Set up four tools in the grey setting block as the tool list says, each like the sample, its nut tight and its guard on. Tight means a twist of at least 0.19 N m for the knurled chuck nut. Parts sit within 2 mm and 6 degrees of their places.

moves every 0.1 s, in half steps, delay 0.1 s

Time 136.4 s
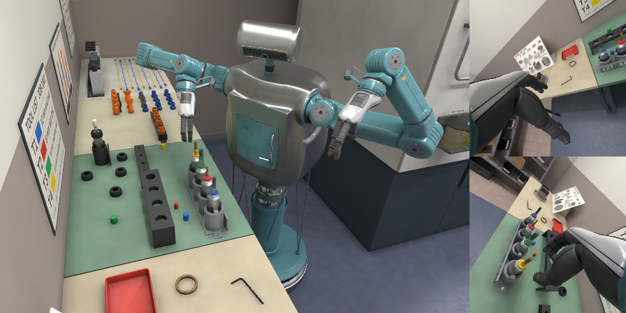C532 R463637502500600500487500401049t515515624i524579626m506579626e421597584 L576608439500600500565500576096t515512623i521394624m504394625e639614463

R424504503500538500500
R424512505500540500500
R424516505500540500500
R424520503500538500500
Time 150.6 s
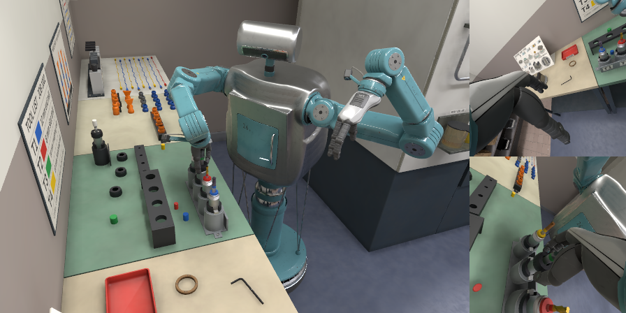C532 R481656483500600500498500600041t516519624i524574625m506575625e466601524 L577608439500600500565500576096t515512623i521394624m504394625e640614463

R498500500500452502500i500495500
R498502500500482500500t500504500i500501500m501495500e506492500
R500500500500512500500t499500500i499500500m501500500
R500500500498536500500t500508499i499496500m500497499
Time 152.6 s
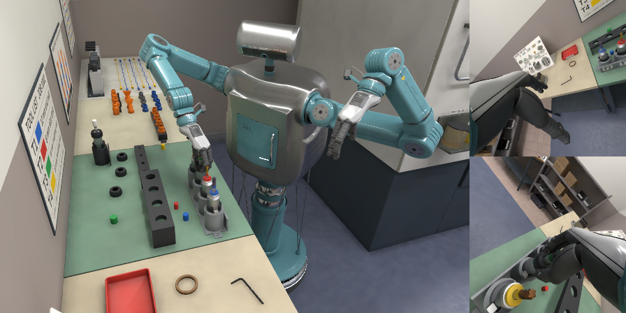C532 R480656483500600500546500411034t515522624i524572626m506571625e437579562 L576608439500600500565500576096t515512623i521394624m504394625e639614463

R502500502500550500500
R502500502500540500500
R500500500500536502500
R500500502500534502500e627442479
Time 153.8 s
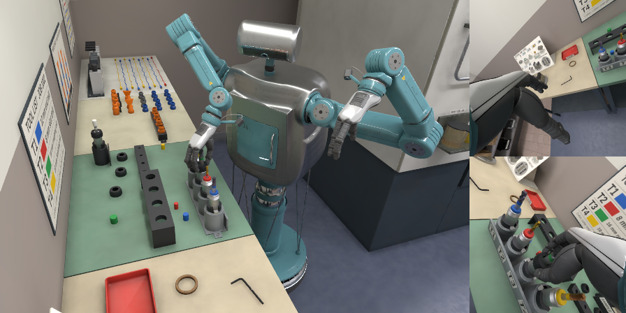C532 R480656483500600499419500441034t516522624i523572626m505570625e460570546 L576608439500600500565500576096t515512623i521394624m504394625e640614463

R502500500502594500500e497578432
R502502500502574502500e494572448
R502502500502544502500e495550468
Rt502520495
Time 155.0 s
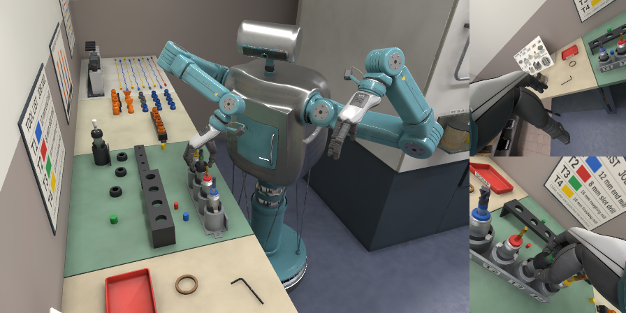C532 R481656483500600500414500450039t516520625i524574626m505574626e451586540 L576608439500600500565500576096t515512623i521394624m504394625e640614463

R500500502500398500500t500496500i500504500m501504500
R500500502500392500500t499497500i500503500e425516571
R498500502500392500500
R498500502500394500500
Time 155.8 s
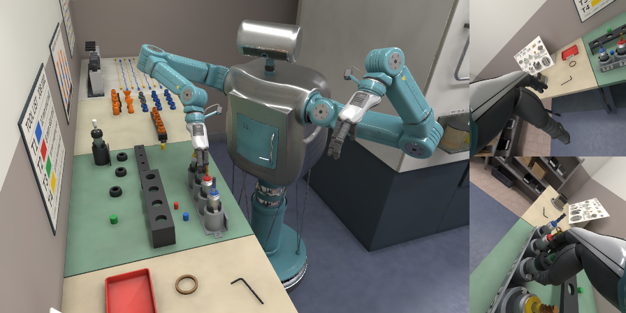C532 R481656484500600500531500405046t516517625i524578626m506577626e427597562 L576608439500600500565500576096t515512623i521394624m504394625e639614463

R498500498500414500500e482576491
R498500500500410500500
R498502500500404500500
R498500498500398500500
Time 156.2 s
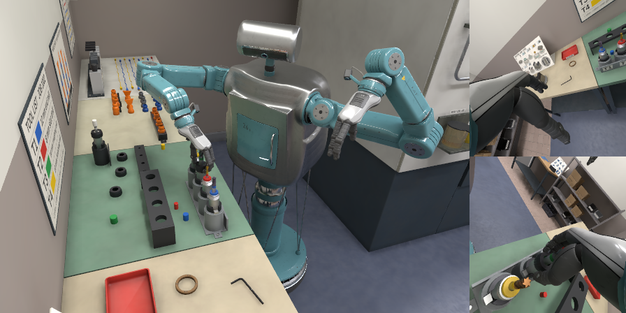C532 R480656484500600500582500443046t516517625i524578626m506577626e426611558 L576608439500600500565500576096t515512623i521394624m504394625e640614463

R500502498500392500500
R500500498500390500500
R502500500500390502500e568506415
R502500500500390502500
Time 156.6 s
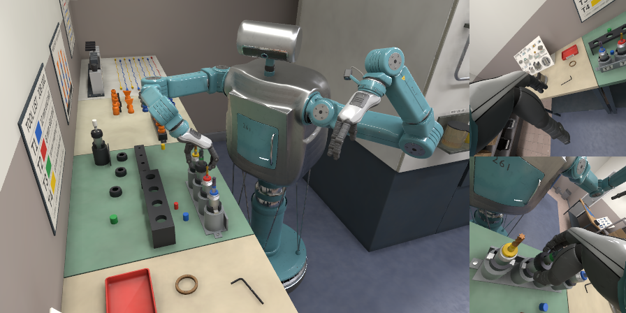C532 R480656483501600500598499518046t516517625i524578626m506577626e436618542 L576608439500600500565500576096t515512623i521394624m504394625e640614463

R502500498500390502500e587482422
R502502498500392504500e589462434
R500500500500394504500e586448448
R500500500500394504500e590428460
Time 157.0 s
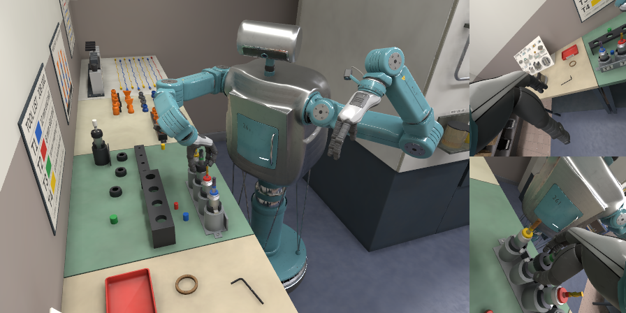C532 R481657483502600500549499587046t516517625i524578626m506577626e454612528 L576608439500600500565500576096t515512623i521394624m504394625e640614463

R500498498498392504500t500502500i500498500m500499500e589418472
R498496498498404504500t500506500i500493500m500494500e571434485
R498498500500422502500
R498500500500452502500t499505500i500493500m500494500
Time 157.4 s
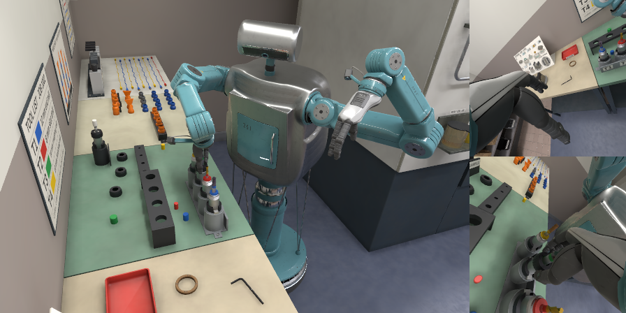C532 R481656483501600500493500600038t516520625i524573626m506573626e467599524 L577608439500600500565500576096t515512623i521394624m504394625e640614463

Rt499499500i500498500m500494500
R500500500500512502500t500505499i500495499m500497499
R500500500500536500500t501513497i499492498m500495498
R498502498500560500500t502521495i499489497m500492496
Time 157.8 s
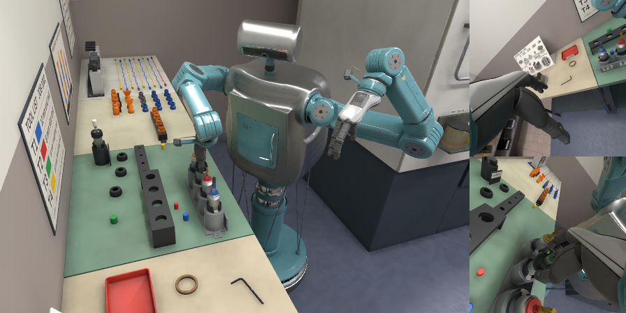C532 R481656483500600500501500600035t515521624i524571626m506571626e467600524 L576608439500600500565500576096t515512623i521394624m504394625e640614463

R498500498498584500500t502521495m500491497e452536510
R498500500498600500500t503521495i498488497m500490497e425550523
R496500502500608498500t503520495i498487497
R498500500500610500500e412526550
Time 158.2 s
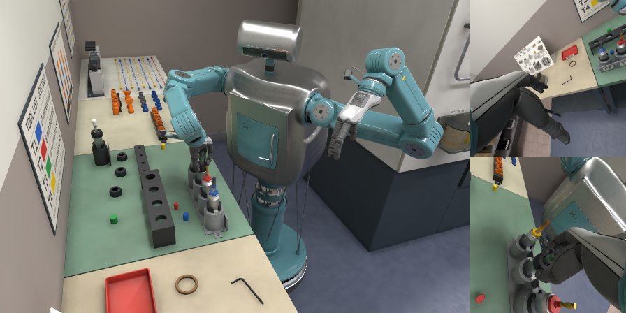C532 R480656483500600500559500581034t514522624i524571626m506571625e454607529 L576608439500600500565500576096t515512623i521394624m504394625e639614463

R498500500500612500500
R498500502500612498500e411502576
R498500502500610498500
R498500502500610500500e432474587
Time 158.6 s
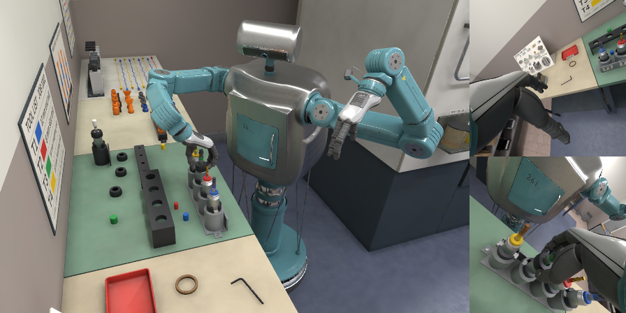C532 R480656483499600500600501504034t514522624i524571626m506571625e437608543 L576608439500600500565500576096t515512623i521394624m504394625e640614463

R498500502500612500500
R498500504498608498500t505520495e463442583
R498500504498604498500
R500500504498596500500
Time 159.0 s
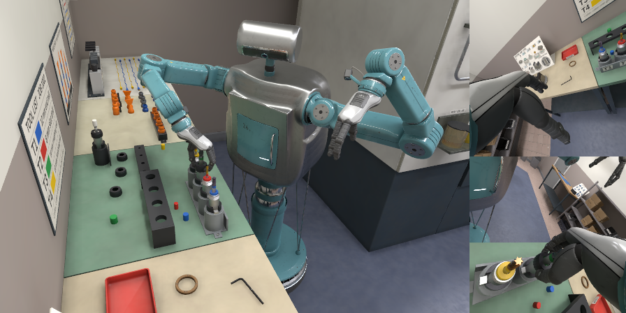C532 R480656483500600500580500440034t515522624i524571626m506570625e429597559 L576608439500600500565500576096t515512623i521394624m504394625e640614463

R500500504500584500500e539392528
R502500502500574500500
R502500502500568500500
R502500502500558500500e627380485
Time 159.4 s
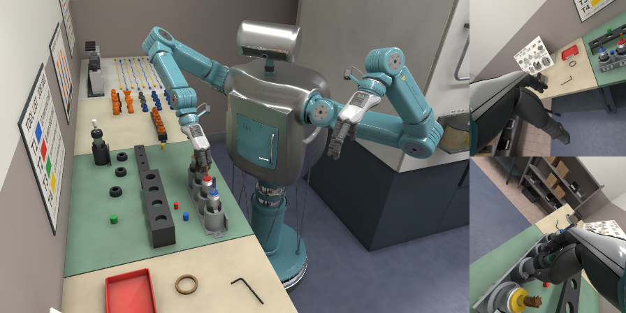C532 R480657483500600500535500406034t516521624i524570626m506570625e442574562 L576608439500600500565500576096t515512623i521394624m504394625e639614463

R502500504500552500500e633402481
R502500504500548502500e601440486
R502500504500548502500e544480492
R500502502500566500500e496510488
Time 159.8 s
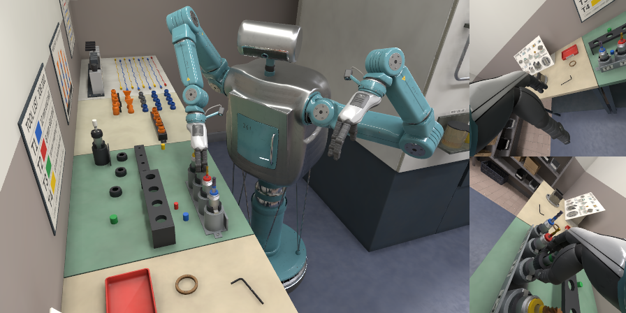C532 R480656483500600500500500400034t515521624i524571626m506570625e460561559 L576608439500600500565500576096t515512623i521394624m504394625e640614463

R502502502500590500500e479528471
R502500500500606502500e484542451
R504500500500610502500e495554434
R502500500500610500500e505560426
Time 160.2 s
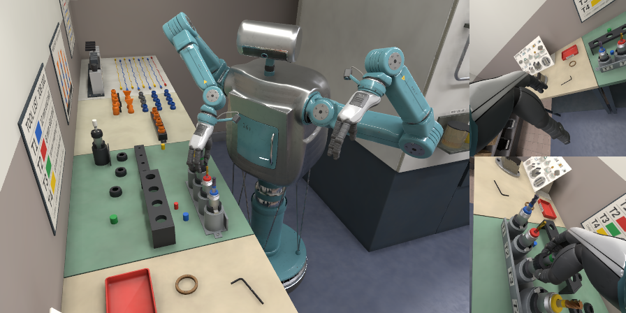C532 R480657483500600499434500424034t515521624i524571626m506570625e457569550 L576608439500600500565500576096t515512623i521394624m504394625e639614463

R502500500502610500500e519560425
R504500500502596502500e517564433
R504500500502576502500e504566446
R502500500500546500500e499548466
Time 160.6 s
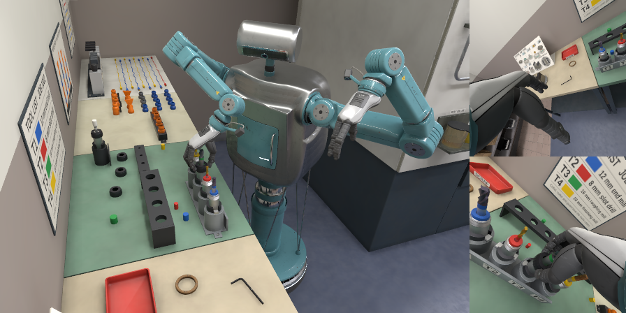C532 R480657483500600500401500483034t516521624i524571626m506570625e459582537 L576608439500600500565500576096t515512623i521394624m504394625e640614463

R502500500500520500500t505521495
hold
hold
R502500500502490500500t502514497i499492498m500494498e494506500
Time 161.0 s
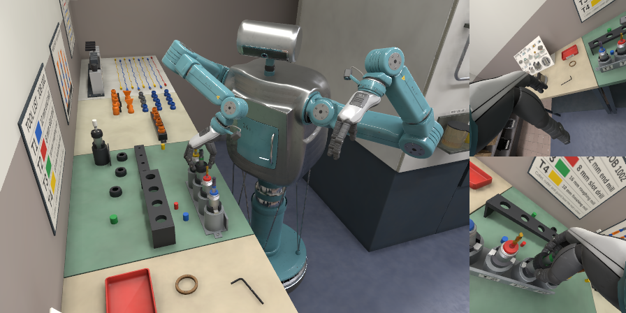C532 R480657483500600500400500492034t517521624i524571626m506570625e459584535 L576608439500600500565500576096t515512623i521394624m504394625e640614463

R502500500502482500500t500503500i500498500m500499500
R502500500500468500500t499499500i500501500m500501500e472512511
R502500500500452500500t499498500i500501500m500501500
R502500500500428500500t499498500i500501500m500502500
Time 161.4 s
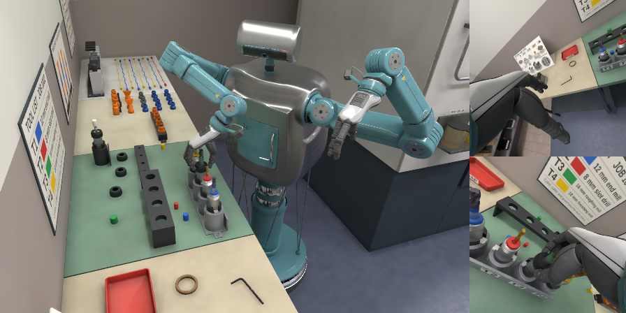C532 R481657484500600500404500471038t517520624i524573626m506572626e453586538 L576608439500600500565500576096t515512623i521394624m504394625e639614463

R500500500500408500500t500497500i500501500m500502500
R500500502500398500500t500496500i500505500m500505500
R500500502500394500500t499497500m500505499e425516571
R500500502500392500500i499502500m500503500
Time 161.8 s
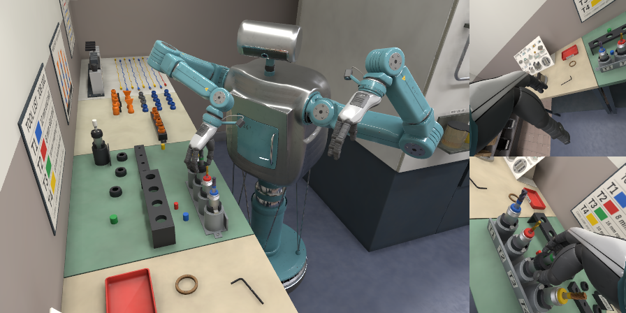C532 R481657484500600500447500416046t516516624i524577626m506577626e439588550 L576608439500600500565500576096t515512623i521394624m504394625e639614463

R498500502500392500500t499500500
R496500500500400498500i500499499e452530558
R496502500500408498500m500499500
R498500498500414498500
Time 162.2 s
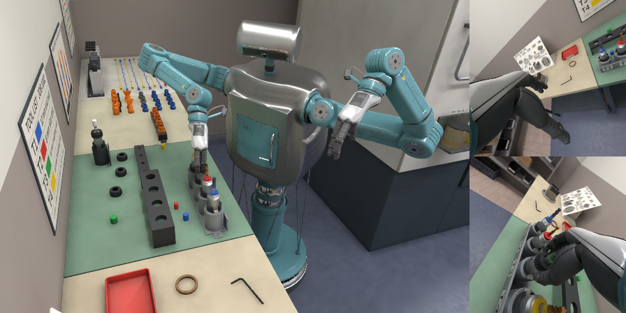C532 R481657484500600500517501401046t515516624i524577625m506578626e429594562 L576608439500600500565500576096t515512623i521394624m504394625e640614463

R498500498500416498500
R498500498500416500500e480584491
R498502498500410500500
R498502500500404500500
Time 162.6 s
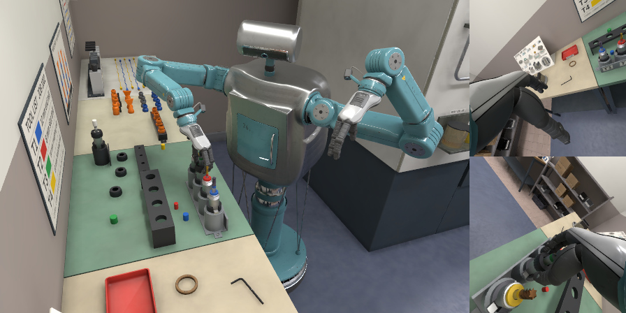C532 R480657484500600501571501430046t515516624i524577625m506577626e425609560 L576608439500600500565500576096t515512623i521394624m504394625e640614463

R500500500500398500500
R500500500500392500500
R500502498500390500500e555518418
R502502498500390500500
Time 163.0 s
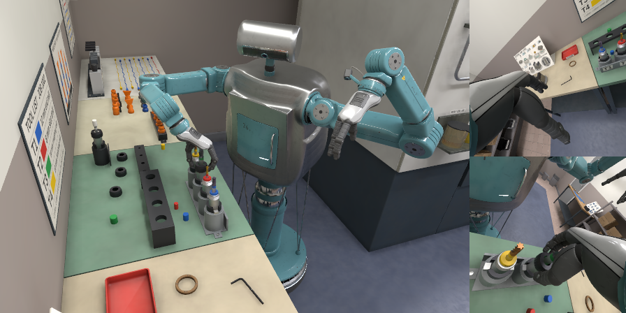C532 R480657484501600500600499498046t515516624i524577625m506577626e433617546 L576608439500600500565500576096t515512623i521394624m504394625e640614463

R502500498500390502500
R502500498500390502500e587484424
R502500500500392504500e587460436
R500500500498394504500e584446447
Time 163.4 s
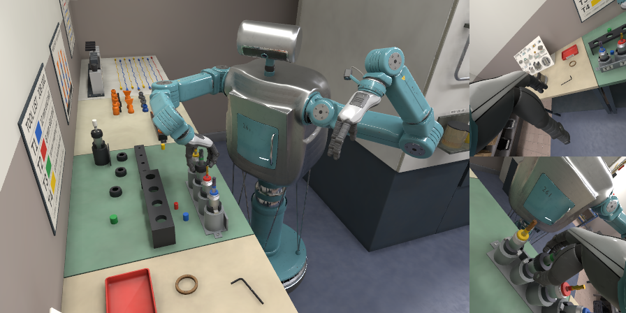C532 R481657483502600500572499570046t515516624i524577625m506577626e449614531 L576608439500600500565500576096t515512623i521394624m504394625e640614463

R500500498498394504500e588430460
R500498498498392504500t500501500m500499500e585424471
R498498500500404504500t500505500i500496501m500494500e569438485
R498498500500422502500
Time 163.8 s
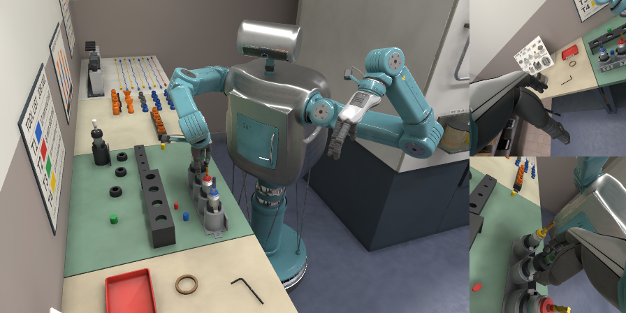C532 R481657483501600500506500600043t515518625i524576625m506575626e466601524 L577608439500600500565500576096t515512623i521394624m504394625e640614463

R498500500500452502500t500505500i500495500m500494500e518482499
Rt500499500i500493500m500494500
R500500500500512502500i500493500m500499500
R500500498500536500500t500505499i499498499m500497498
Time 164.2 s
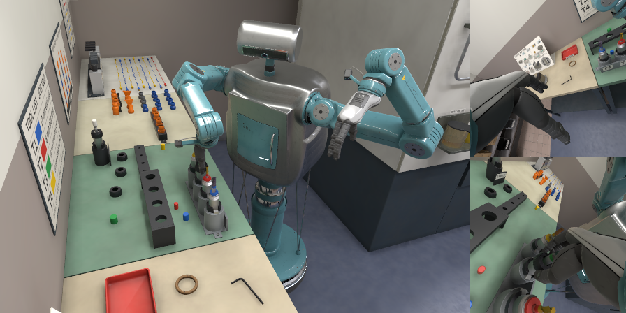C532 R481657483500600500491500600038t515518625i525570626m506571626e468599524 L576608439500600500565500576096t515512623i521394624m504394625e639614463

R498500498498562500500t501514497i499496498m500494497
R500500498498584500500t501521496i498493498m500490497e449538512
R500500500500600500500t502520496i498490498m500489497e427554523
R498500500500608498500t501516497i499492498m500490497
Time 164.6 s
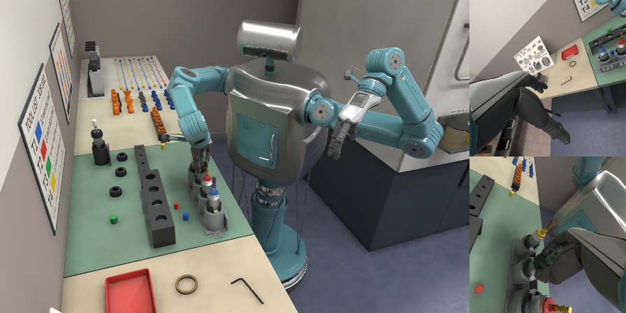C532 R480657483500600500542501591034t516522624i524571625m506571626e458606527 L576608439500600500565500576096t515512623i521394624m504394625e639614463

R498500500500610500500t501513497i499493498m500491497e412526550
R498500500500610500500t501514497i499492498m499490497
R498500500500610498500t501517496
R498500502500612498500t501519495i498491498m499488496e421486583
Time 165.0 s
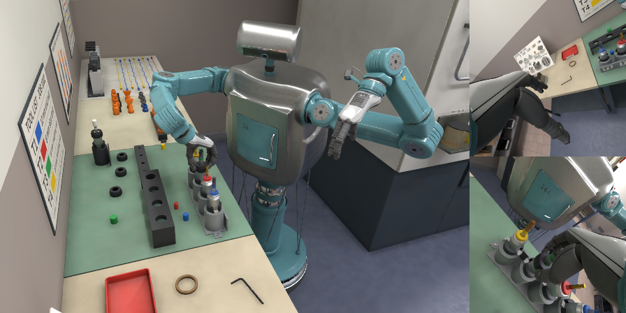C532 R480657483499600500594501533034t515522624i524571625m506571626e440610539 L576608439500600500565500576096t515512623i521394624m504394625e640614463

R498500502500612498500
R498500502500610500500e446458588
R498500500500608500500t502518496
R498500500498604500500e489422566
